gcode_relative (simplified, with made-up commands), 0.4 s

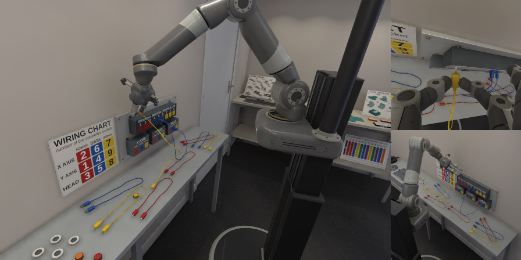R 713 49 1184, 35 -44 -83, -23 -90 38, 10, tips 0 -19 176, 30 95 176, 0 15 178, -30 94 176. Base. Camera 250 907 1523, 19 -89 -41, -97 -23 6

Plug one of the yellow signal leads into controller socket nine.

G91 G1 X36.3 Y-10.5 Z-21.0 A0.0 B0.0 C0.0 S0.0
